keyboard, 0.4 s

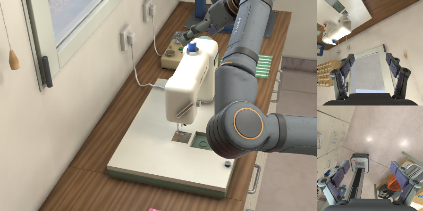R 734 923 1440, 0 100 0, 99 0 17, 106. L 75 582 1109, -53 72 45, -72 -10 -69, 86. Camera 1150, -2 58 82, 100 4 0

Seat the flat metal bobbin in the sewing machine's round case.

R> w1 L> d6 f71 w36 i12 q19 l11 x46
